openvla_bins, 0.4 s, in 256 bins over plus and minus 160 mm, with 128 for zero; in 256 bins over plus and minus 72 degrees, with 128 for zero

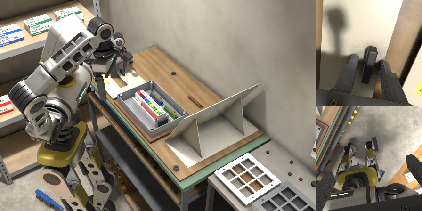R -165 -67 1226, 3 75 66, -19 65 -74, 110. L -208 -194 2111, 2 76 65, -84 37 -40, 34. Base. Camera 1281, -3 -75 -66

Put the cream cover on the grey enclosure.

128 128 128 128 128 128 255 128 129 129 128 128 128 53 128 128 128
